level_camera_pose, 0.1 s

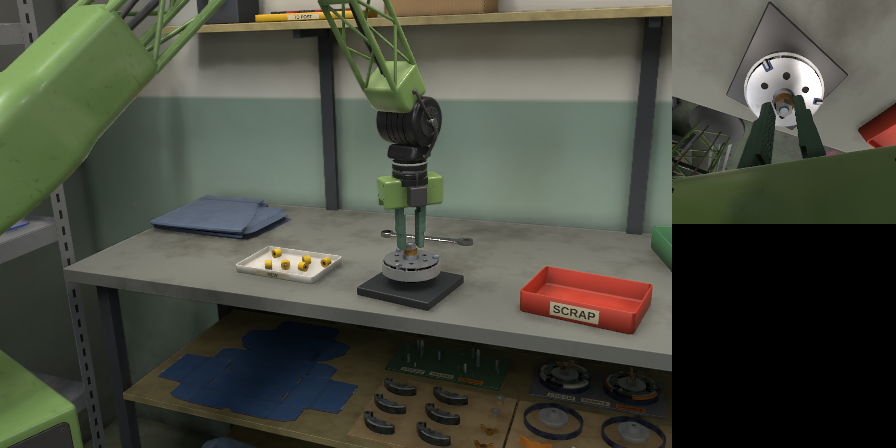R 123 426 1201, 0 100 0, 96 0 27, 25. Base. Camera 511, -1 30 96, 100 4 0
R531607550500600500596500527025 B500500500

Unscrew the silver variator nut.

R531607550500600500600500509025
